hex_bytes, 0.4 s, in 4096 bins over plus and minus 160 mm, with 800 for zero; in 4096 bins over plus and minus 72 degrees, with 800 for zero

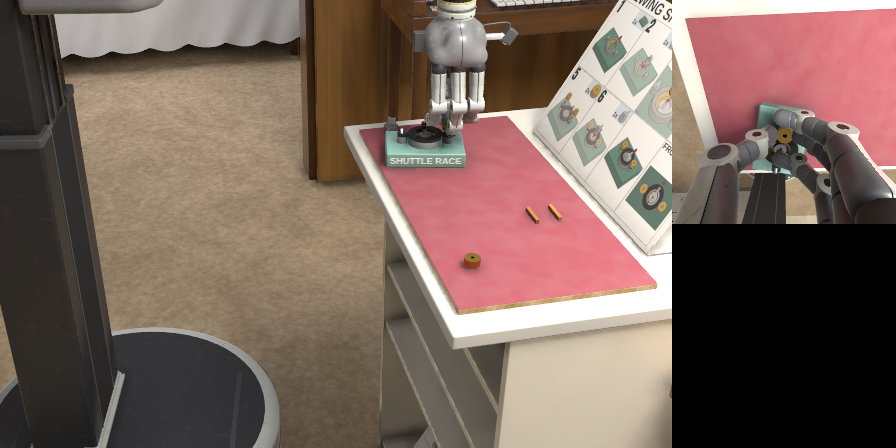R 184 640 1414, 0 100 0, 12 0 -99, 18, tips 0 -21 177, 30 -4 167, 0 20 178, -30 -4 167. Base. Camera 717, 0 51 86, 100 1 0

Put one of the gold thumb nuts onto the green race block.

81B8078087FF806CD2FBF8008157F8800800800800800800800800800800800800
